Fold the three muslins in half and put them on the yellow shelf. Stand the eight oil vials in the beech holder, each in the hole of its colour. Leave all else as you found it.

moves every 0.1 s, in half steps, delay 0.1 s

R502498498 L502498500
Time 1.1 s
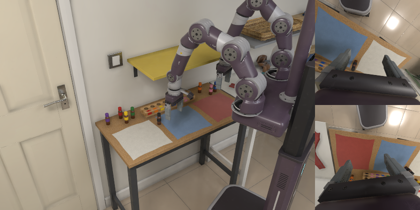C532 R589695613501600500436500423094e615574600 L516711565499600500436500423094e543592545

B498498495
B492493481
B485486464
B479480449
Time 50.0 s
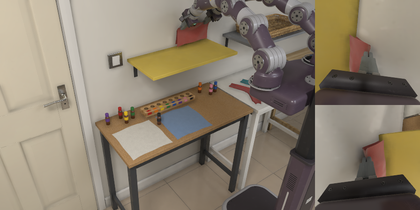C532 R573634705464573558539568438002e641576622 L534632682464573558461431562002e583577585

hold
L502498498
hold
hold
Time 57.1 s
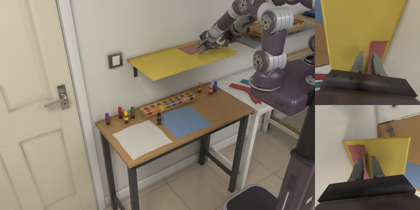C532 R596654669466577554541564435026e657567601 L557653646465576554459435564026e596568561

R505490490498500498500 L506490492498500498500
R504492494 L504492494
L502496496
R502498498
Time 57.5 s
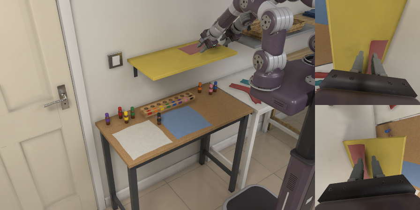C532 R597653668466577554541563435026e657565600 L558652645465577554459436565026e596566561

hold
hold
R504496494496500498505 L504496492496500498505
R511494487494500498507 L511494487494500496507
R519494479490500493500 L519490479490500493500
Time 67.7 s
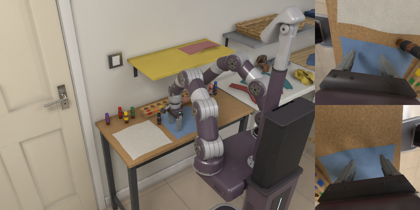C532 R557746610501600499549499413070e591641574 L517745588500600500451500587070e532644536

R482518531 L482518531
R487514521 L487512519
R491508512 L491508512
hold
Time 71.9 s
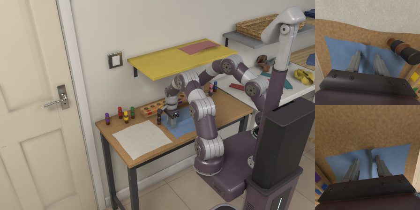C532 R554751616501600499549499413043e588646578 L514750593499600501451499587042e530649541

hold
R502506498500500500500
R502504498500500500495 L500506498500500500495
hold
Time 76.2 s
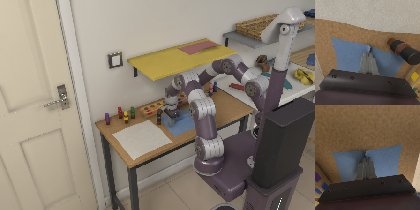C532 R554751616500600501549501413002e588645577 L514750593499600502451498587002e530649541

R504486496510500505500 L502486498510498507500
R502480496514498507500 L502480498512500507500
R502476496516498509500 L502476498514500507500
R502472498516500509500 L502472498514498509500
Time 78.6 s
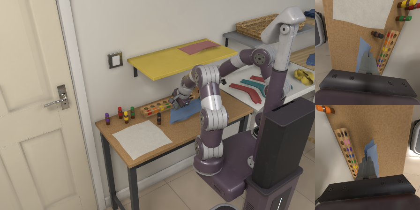C532 R559714608475589538547545425002e615622547 L519713585476589538452455575002e544625505

R502490494 L502490496
R502494496 L500492496
hold
hold
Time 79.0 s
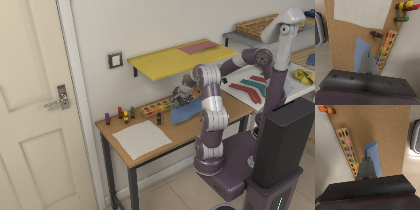C532 R559712607475589539547546425002e616621546 L520711584475589539452454575002e545624503

hold
hold
R500498498502500500500
hold
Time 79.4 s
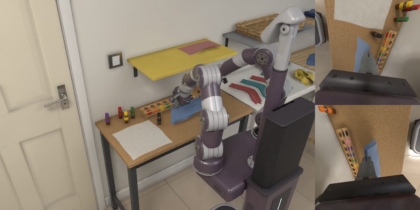C532 R559712607475589539547546425002e616621546 L520711584475589539452454575002e545624503

hold
hold
L502498498502500500500
hold
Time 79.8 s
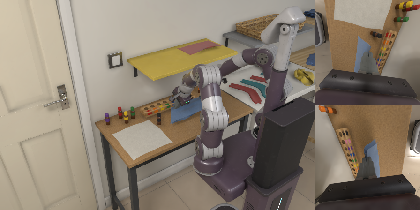C532 R559712607475589539547546425002e616621546 L520711584475589539452454575002e545624503

hold
hold
Le500494506
R502494500 L500496500
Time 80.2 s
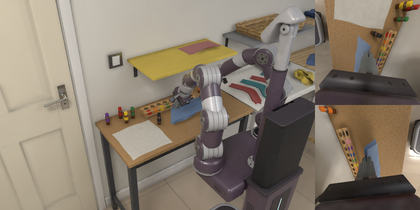C532 R559712607475589539547546425002e615621546 L520711584475589539452454575002e545624503

R502488500 L500488500e500488500
R502480498 L500480498e500482498
R500470498e502476498 L500470498e500470502
R500466498e500470500 L500466498e500464502
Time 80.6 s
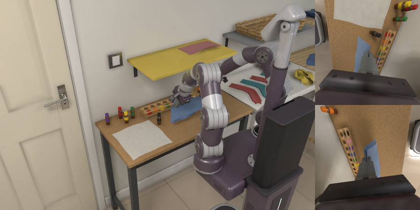C532 R559709607475589539547546425002e616617546 L520708584475589539452454575002e544619503

R500458500e500460500 L500458498e500458502
R502452500e500454500 L500452498e500454500
R502446498e502450498 L500446498e500452498
R502442498e504452496 L500442498e500452496
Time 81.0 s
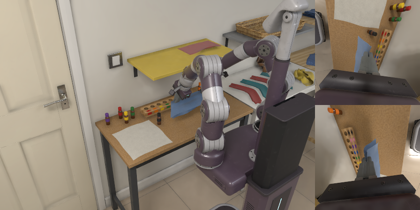C532 R559699608475589539547547425002e616607545 L520698584475589539452454575002e545610503

R500444498e502454498 L500444498e500452496
R500452498e500454500 L500452498e500454500
R502454500e500454500 L500454498e500454500
R502452500e500454500 L500454498e500454500
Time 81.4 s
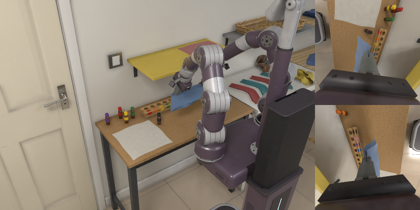C532 R559688607475589539547546425002e616597545 L520687584475589539452454575002e545599503

R502454498e500456500 L500454498e500456500
R500454498e500456500 L500454498e500456500
R500456498e498456502 L500456498e500456502
R502456500e500456502 L500456498e500456502
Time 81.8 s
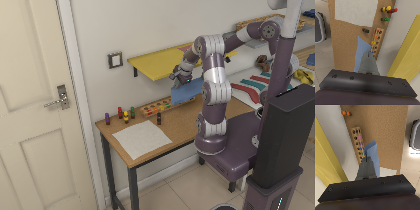C532 R559678607475589539547546425002e616588545 L520677584475589539452454575002e545590503

R502454500e500458500 L500454498e500456500
R502454498e500458500 L502454498e500458500
R500454498e500456500 L502454498e500458500
R500458498e498458502 L500456498e500458500
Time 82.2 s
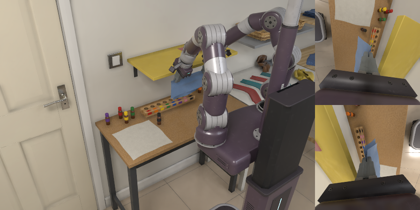C532 R559669607475589539547546425002e616578545 L520668584475589539452454575002e545580503

R502456498e500458500 L500456498e500458500
R502454498e502456498 L500454500e500456500
R502456498e500458500 L500456498e500456502
R500458500e498458502 L500458498e500458500
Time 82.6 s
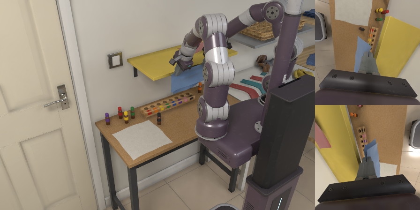C532 R559659607475589539547546425002e616569545 L520658584475589539452454575002e545571503

R500458500e500458502 L500458498e500460500
R502456498e500458500 L500456498e500458500
R502454498e502458498 L500456498e500458500
R502456498e500460500 L502456498e500458500
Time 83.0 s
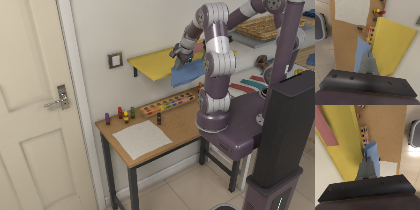C532 R559650608475589539547546425002e616560545 L520649584475589539452454575002e545562503

R502458498e500458500 L502456498e500458500
R500456498e500458500 L500456498e500458500
R500456498e500458500 L500456498e500458500
R502458498e500458500 L500458498e500458500
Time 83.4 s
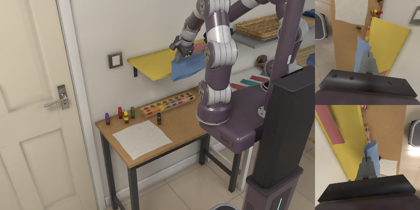C532 R559641607475589539547546425002e616551545 L520640584475589539452454575002e545553503

R502458500e498458502 L500458498e500458502
R502464500e496460504 L500464498e500460502
R500468498e496462504 L500468498e500462504
R500478498e498474502 L500478498e500474504
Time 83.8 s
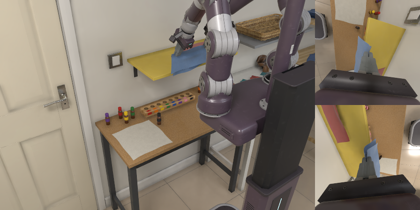C532 R559633608475589539547546425002e616542546 L520632584475589539452454575002e544544504

R502486498e500486500 L500486498e500486500
R502492498 Le500496498
L502494498
hold
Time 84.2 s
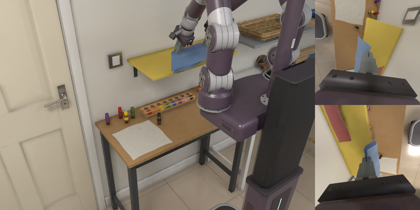C532 R559631608475589539547546425002e616540546 L520630584475589539452454575002e544542504

hold
L500498498
hold
hold
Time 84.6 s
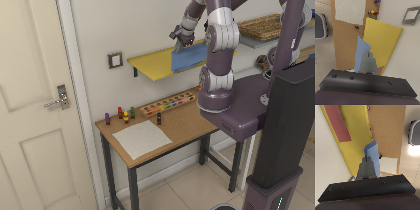C532 R559631608475589539547546425002e616540546 L520630584475589539452454575002e544542504

R500496500 L498496500
R498496504 L496496502
R494496508 L494496506502500502500
R489496511502500500500 L491496512
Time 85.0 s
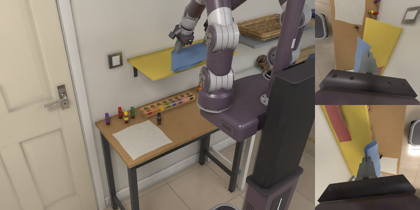C532 R558631609475589539547546425002e615540546 L519629585475588540452453575002e544542504

R485494515504500502500 L485496515502500502500
R483494519504500502500 L481494519504500502500
R479492525504500502500 L479492525
R474492529506500502500 L474492529504500504500
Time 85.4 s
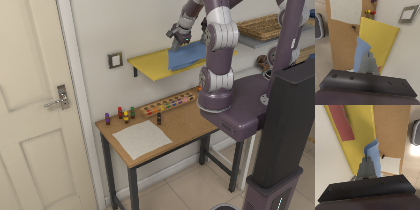C532 R554630613474588541547548426002e612541549 L515629590474588541453452574002e543543508

R470492535506500504500 L470492533506500504500
R468492536506502504500 L468492536506500504500
R466492536506502504500 L468494536506500504500
R464492538506500504500 L466494538506500504500
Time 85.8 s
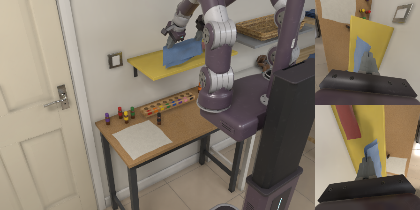C532 R547629621472585544545552427002e607544554 L508627598472586544454448572002e540545514

R466492538506500504500 L466492538506500504500
R466494538508500504500 L466492538506500504500
R466494538 L466496538508500504500
R466494538506500504500 L468496538508500504500
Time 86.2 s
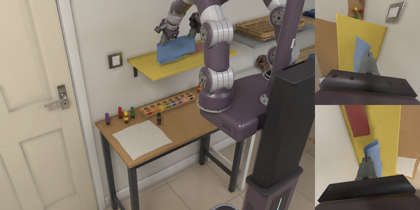C532 R540628630471583547544555429002e601547560 L501627607470583547456444570002e537548520

R466494538506500504500 L468494538506500504500
R466496538508500504500 L466496538506500504500
R466496538508500504500 L466496538506500504500
R466496538506500504500 L466496538508500504500
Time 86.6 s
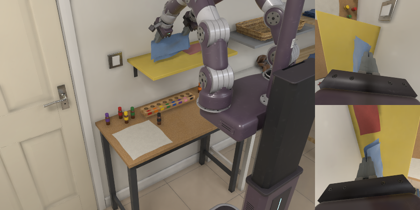C532 R532628639469581550543559432002e595552566 L493626616468581550457441568002e533553527

R466498538506500504500 L466498538508500504500
R468500538506500504500 L468500538506500504500
R468500538506500504500 L468502538506500504500
R468502538506500504500 L468502538506500504500
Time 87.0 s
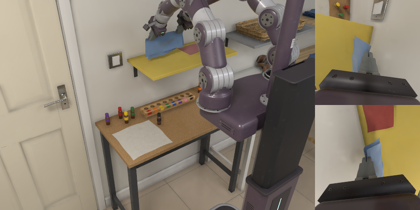C532 R524628648467578553541562434002e590558572 L486627625466578553459437566002e529558534

R468502538506500504500 L466502538506500504500
R468502538506500504500 L468504538506500502500
R468504538506500504500 L468504538506500502500
R468506536506500504500 L468504538506500504500
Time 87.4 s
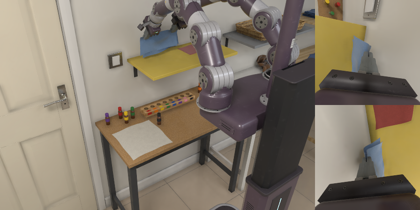C532 R517630657465576555540565435002e584566578 L478628634465576555460435564002e525566540

R470504535506500504500 L470504535506500504500
R474504531506500502500 L474504531506500504500
R479502525506500502500 L479504525506500502500
R483502521 L483502521
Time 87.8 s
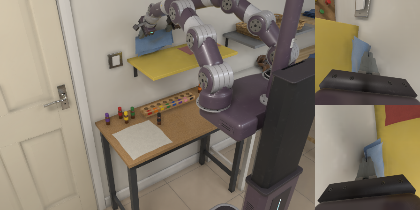C532 R511631665464574558539568438002e580574582 L472630641464573557461432562002e521574546

R485502515504500502500 L487502515504500502500
R489502511 L489502511
R494500508 L494500508502500502500
R498498504502500502500 L498498504
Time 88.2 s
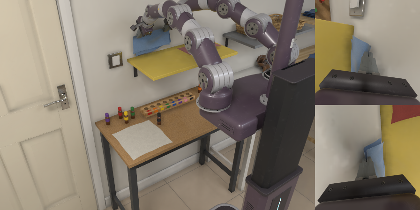C532 R508632668464573559539569439002e578579585 L469631645463572558462431561002e519578548

R500498500
hold
hold
hold
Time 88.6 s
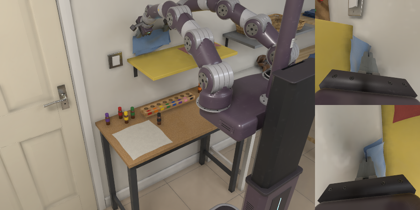C532 R508632669463572559538570439002e578580585 L469631645463572559462430561002e519578548

hold
hold
L502498496
hold
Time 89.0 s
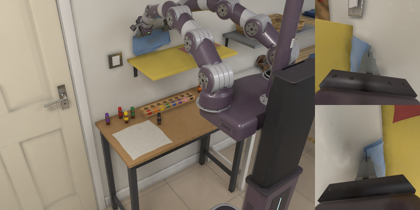C532 R508632669463572559538569439002e577580585 L469631645463572559462431561002e519578548

hold
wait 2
R502500498 L502500496
R502502496 L502502496
R504506494500498500500 L504504496
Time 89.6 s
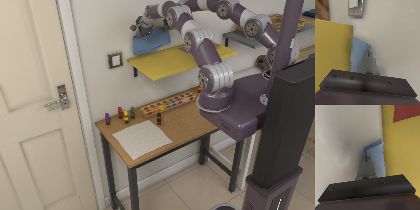C532 R508632669463572559538569439002e577580585 L469631645463572559462431561002e519578548

R504510494 L504506496
R506514494 L504508494
R506516492 L506514492
R507518488 L507516490
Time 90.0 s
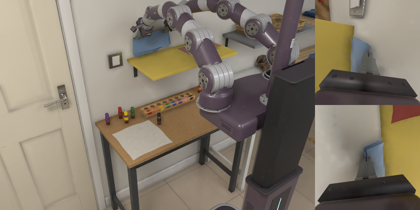C532 R508635668463572558539569439002e578579585 L470633645463572559462430561002e519578548

R507518488 L509516488
R509520486 L509516486
R511518487 L511514485
R511514485 L511514483
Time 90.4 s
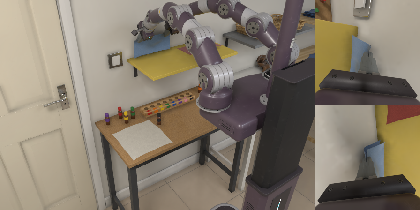C532 R510640666463572559539569439002e578578584 L471637642463572559462430561002e520577547

R513514483 L511512483
R513512483502500500500 L511514483502500500500
R513512481 L513512481
R513512481502500502500 L513512481
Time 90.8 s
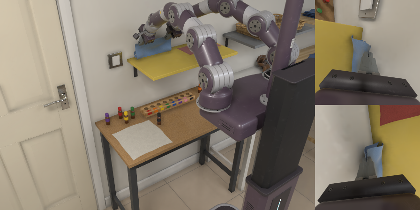C532 R512643663463572559539570440002e580576582 L473640639463571559462430560002e521574545

R513512481 L513512481502500502500
R513514481 L513512483
R513514483 L513514483
R511514483502500500500 L511514483
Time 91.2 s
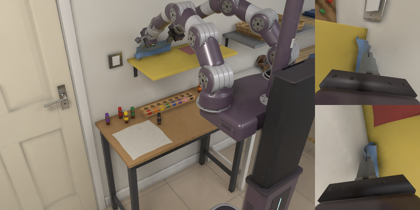C532 R514646659462571559538571440002e581574580 L475643636462570560463429559002e523573543

R511512483 L511516483
R511514483 L511514483
R511514483 L513514483502500500500
R511514483 L513516483
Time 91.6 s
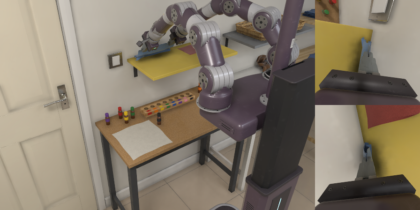C532 R516650656462570560538571441002e582575578 L477647632462570560463429559002e524573541

R513514483 L511516483
R513514483502500502500 L511514483500500502500
R511516483 L511516483
R511514483 L511514483
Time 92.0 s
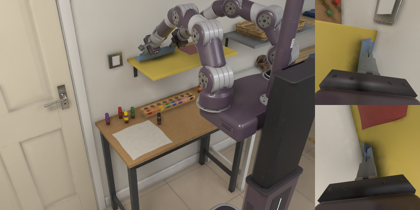C532 R518653652461569561537572441002e584577575 L479651629462570561463428559002e525576538

R511514483 L513514483502500500500
R511512483 L511514483
R513512483502500500500 L511516483
R513514485 L511516483
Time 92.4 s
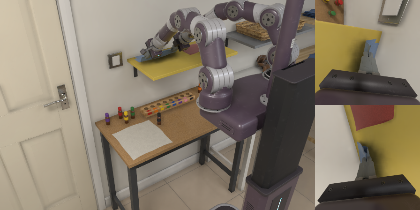C532 R520656649461569561537572441002e586579573 L481654626462569561463428558002e527579535

R511514485 L511514483502500502500
R511512485 L511514485
R511510485502500502500 L511514485
R509510486 L509510486
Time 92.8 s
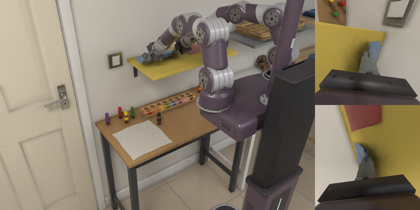C532 R522659646461569561537573442002e588582570 L483658623461568562464427558002e529582531

R507506490 L507506490
R504504492 L506506494
L504502496
L502500496
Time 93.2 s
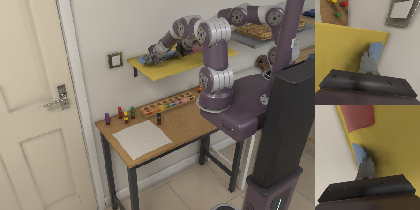C532 R523661644461568561537573442002e589583569 L484660621461568562464427558002e529584530

R502498498
hold
hold
hold
R502498498500500500515 L502498498500500500515
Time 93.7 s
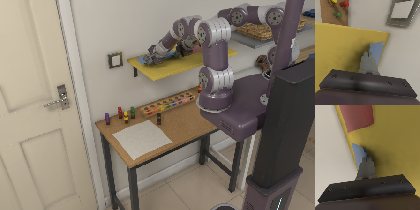C532 R523661644461568561537573442002e589583569 L484660621461568562464427558002e529584530

hold
hold
L504506494500500500500
L504506492
